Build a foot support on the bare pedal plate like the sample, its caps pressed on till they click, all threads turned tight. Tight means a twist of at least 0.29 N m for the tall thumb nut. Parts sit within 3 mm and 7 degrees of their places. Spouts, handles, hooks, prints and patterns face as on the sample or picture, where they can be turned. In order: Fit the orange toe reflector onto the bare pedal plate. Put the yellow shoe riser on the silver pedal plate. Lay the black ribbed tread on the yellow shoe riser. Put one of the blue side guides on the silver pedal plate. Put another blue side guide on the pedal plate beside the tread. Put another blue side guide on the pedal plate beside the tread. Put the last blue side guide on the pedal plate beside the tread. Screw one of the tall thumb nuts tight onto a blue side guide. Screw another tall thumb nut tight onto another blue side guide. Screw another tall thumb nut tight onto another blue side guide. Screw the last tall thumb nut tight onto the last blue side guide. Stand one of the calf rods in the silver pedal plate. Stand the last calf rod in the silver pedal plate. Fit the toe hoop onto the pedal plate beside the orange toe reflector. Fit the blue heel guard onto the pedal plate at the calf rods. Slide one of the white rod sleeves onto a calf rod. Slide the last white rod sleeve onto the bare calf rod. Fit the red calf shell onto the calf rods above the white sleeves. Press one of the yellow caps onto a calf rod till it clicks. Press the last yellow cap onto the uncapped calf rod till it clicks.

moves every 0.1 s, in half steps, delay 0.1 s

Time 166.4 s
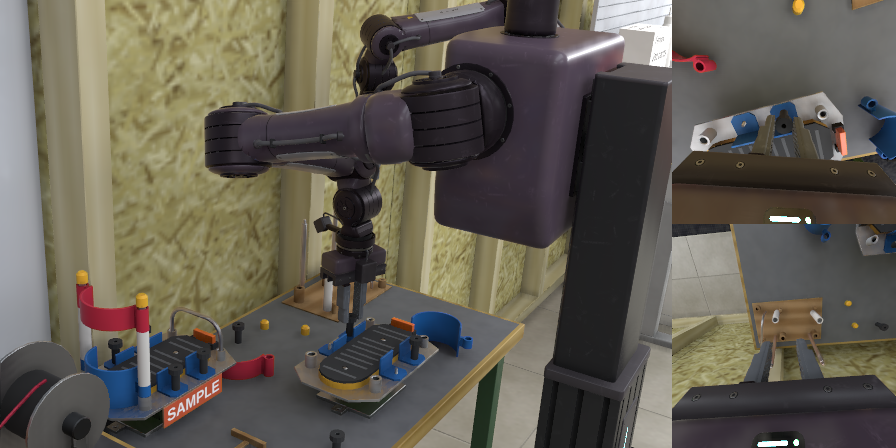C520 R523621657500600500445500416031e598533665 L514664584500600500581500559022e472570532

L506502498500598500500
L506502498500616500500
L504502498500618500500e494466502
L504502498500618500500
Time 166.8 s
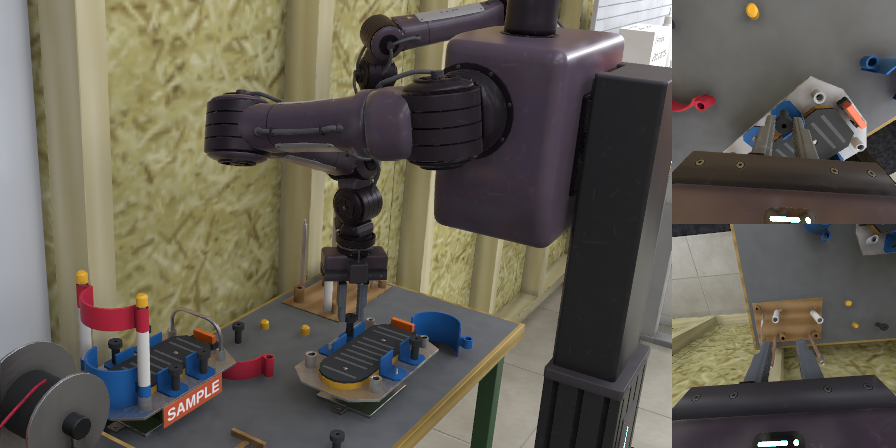C520 R523621657500600500445500416031e598533665 L514664584500600500600500494022e473563535

L504502498500618500500
L504502498500618500500e501462506
L504502498500618500500
L504502498500618500500
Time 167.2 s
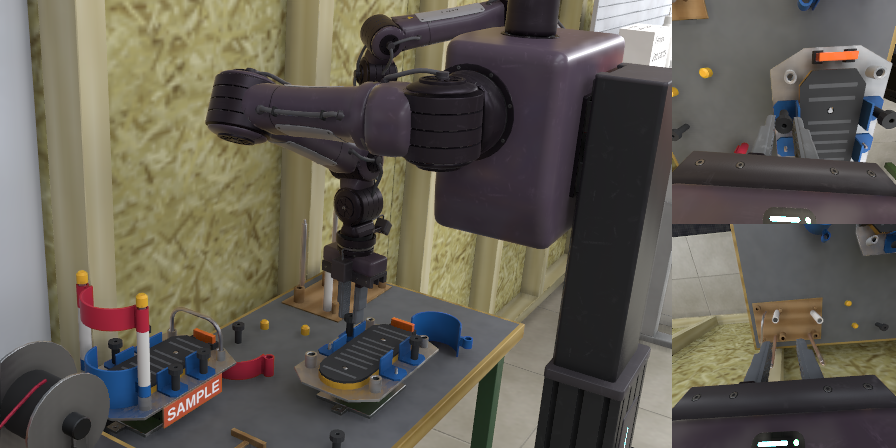C520 R523621657500600500445500416031e598533665 L514664584500600500567500426022e474557538

L504502498500618500500e506464508
L504502498500618500500
L504502498500616500500e508460508
L504502498500618500500
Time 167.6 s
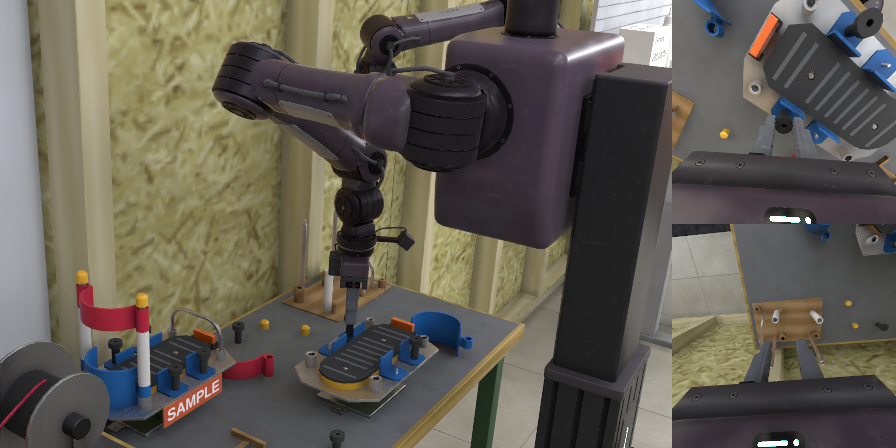C520 R523621657500600500445500416031e598533665 L514664583500600500485500401022e476549542

L504502498500618500500e502478499
L504502500500618500500e495496493
L504502500499618498500e495498493
L504502500499616498500e491502489
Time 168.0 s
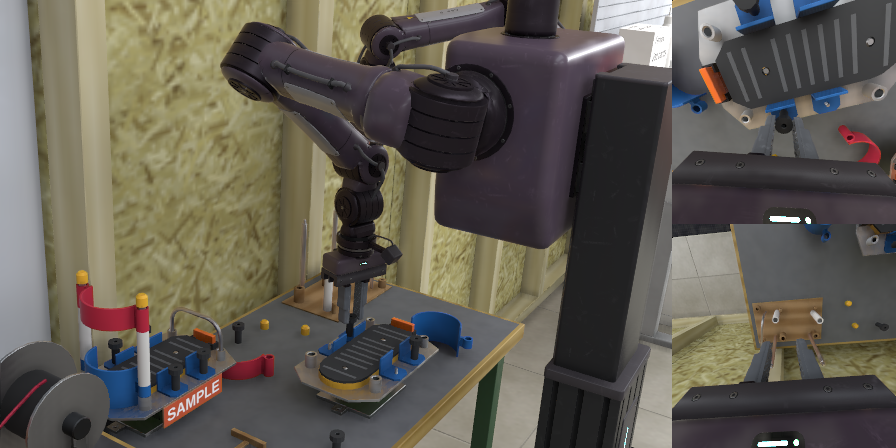C520 R523621657500600500445500416031e598533665 L514664583500600500409500460022e479544545

L504502500499616498500e491506489
L504502500500616500500e495498493
L504502500500616500500e495500493
L504502500500616500500e491504489
